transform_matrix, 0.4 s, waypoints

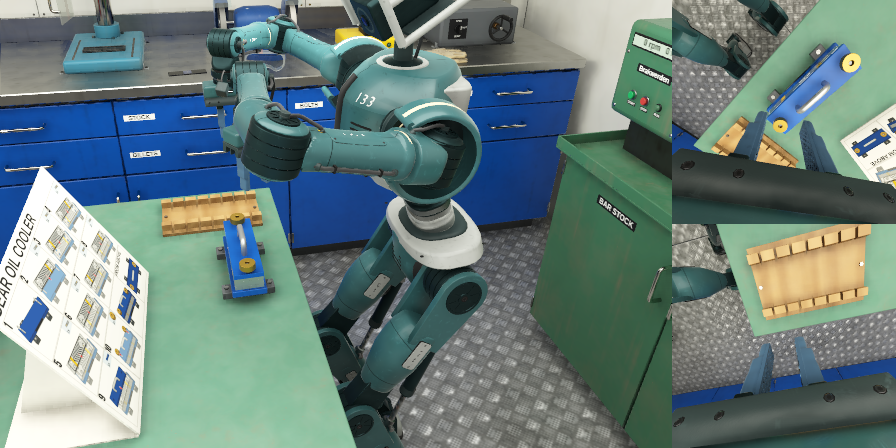R 349 -263 178, 0 0 -100, 100 1 0, 28. L 331 16 187, 0 0 -100, 86 52 0, 41. Base. Camera 457 1102 750, -22 -82 -52, -97 25 2
right matrix: -0.008 1.000 -0.003 0.349 1.000 0.008 0.002 -0.263 0.002 -0.003 -1.000 0.178; gripper: 0.028
left matrix: -0.518 0.855 0.004 0.331 0.855 0.518 -0.003 0.016 -0.005 0.002 -1.000 0.187; gripper: 0.041
base: 0.000 0.000 0.000

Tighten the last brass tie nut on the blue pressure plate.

done
